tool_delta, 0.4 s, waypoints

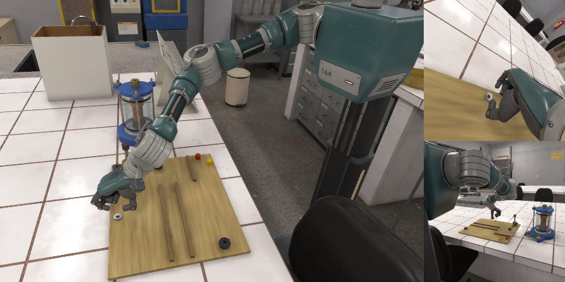R -226 607 568, -1 100 0, -100 -1 -2, 19, tips 17 23 106, 17 70 108, 6 44 74, -10 40 66, -21 39 60. Base. Camera 644, 2 55 84, 100 -4 0

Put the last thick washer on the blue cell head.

R500500532500500500500t500500500i500500500m500500500r500500500l500500499 B500500500
